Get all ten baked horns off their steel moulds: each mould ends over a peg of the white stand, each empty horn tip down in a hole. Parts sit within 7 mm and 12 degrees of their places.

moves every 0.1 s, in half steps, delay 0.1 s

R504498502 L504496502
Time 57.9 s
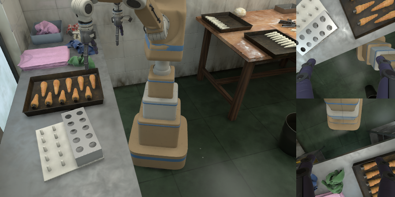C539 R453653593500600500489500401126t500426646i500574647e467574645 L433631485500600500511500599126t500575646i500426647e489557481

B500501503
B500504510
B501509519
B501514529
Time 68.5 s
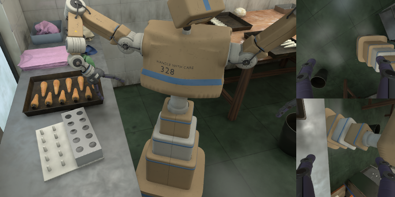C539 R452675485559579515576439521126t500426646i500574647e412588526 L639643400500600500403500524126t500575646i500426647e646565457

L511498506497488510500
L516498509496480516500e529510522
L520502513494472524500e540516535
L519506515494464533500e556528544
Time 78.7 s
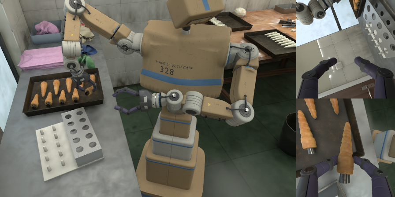C539 R420686497519595524598483490027t500478645i500521646e415582522 L467648428401512510508595470037t500527646i500474647e591655419

R555440414483522477500
R555442409484512471500
R551444409487502466500
R548446410489492462500
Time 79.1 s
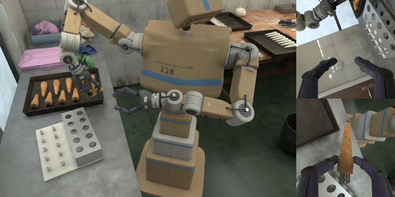C539 R431674478540591511591463483026t500478645i500521646e415582521 L467648428401512510508595470037t500527646i500474647e591655419

R548448410488486459500
R544452414488482459500
R541454420489480460500
R542456422491478461500i500492498
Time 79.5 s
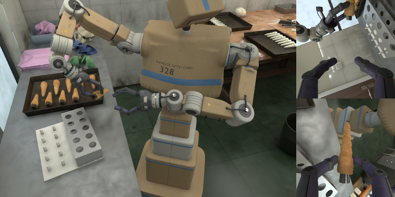C539 R441663459563577512578437497026t500478645i500521646e414584506 L467648428401512510508595470037t500527646i500474647e591655419

R543458423490476463500
R544460426489474465500
R549460429489474469500
R550466441491476475500
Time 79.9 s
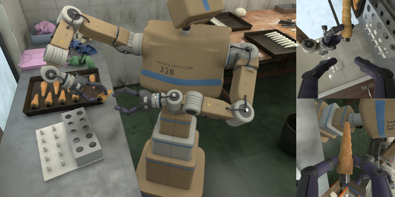C539 R451654442577560522558420514025t500478645i500520646e418588488 L467648428401512510508595470037t500527646i500474647e591655419

R534480466494486486500
R515492490497496494500
hold
hold
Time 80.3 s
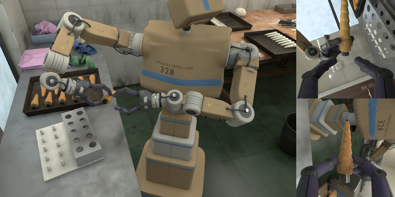C539 R455651438579555526552417520025t500478645i500520646e419590483 L467648428401512510508595470037t500527646i500474647e591655419

hold
hold
hold
hold
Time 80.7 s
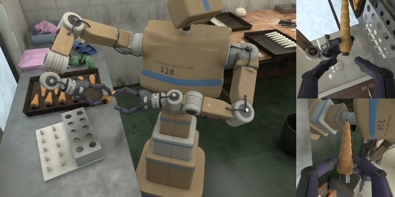C539 R455651438579555526552417520025t500478645i500520646e419591483 L467648428401512510508595470037t500527646i500474647e591655419

L486498504500502500500
L471500507499506502500
L468502508
L471502507
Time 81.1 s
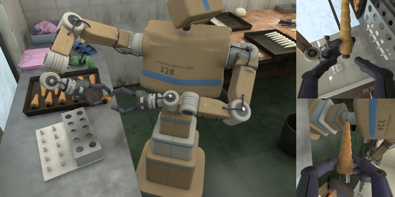C539 R455652438579555526552417520025t500478645i500520646e419591483 L462648429401511513507595469037t500527646i500474647e586654420

L471500507
L474500506
L486498504
Lt500496500i500505500
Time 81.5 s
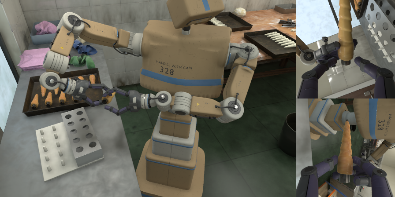C539 R455652438579555526552417520025t500478645i500520646e419591483 L456649430401511513506595469037t500527646i500474647e581653422

hold
L504498502t500496500i500505500
Lt500496500i500505500
Lt500496500i500505500
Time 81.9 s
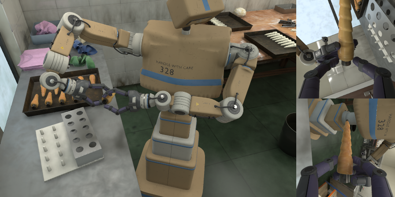C539 R455652438579555526552417520025t500478645i500520646e419591483 L456649430401511513507595469027t500522646i500479647e581653422

Lt500496500i500505500
Lt500496500i500505500
Lt500496500i500505500
Lt500495500i500506500
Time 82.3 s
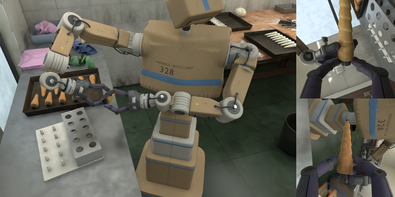C539 R455652438579555526552417520025t500478645i500520646e419591483 L456649430401511513507595469018t500518646i500484647e581653422

Lt500497499i500506498
Lt500492497i500514494
Lt500487494i500522489
R503498504 L503496499t500485493i500522489
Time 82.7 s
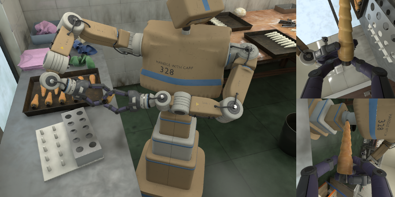C539 R455652438579555526552417520025t500478645i500520646e419591483 L456649430401511513507595469015t500517646i500486647e581653422

R505500512 L502492488t500484493i500522489
R506504523 L498488474i500522490
R507508538 L496482457
R508512548 L495476441
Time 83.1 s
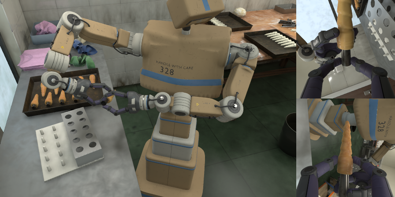C539 R456653443579555526552417520025t500478645i500520646e417590487 L455647423401511513507595469014t500517646i500486646e580650421

R510514553 L495474434
R503516554499502502500 L494474435
R468524539491516504500 L498482458
R431532520480530507500
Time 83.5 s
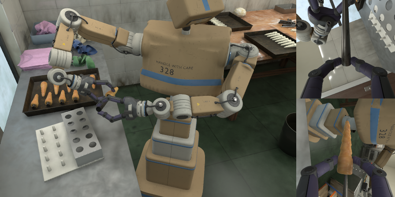C539 R454658452580557519554418520025t500478645i500520646e412591498 L454643410401511513506595469014t500517646i500486646e576642420

R419536495471534512500
R427534475463530519500
R441526457460524524500
R452518449458518527500
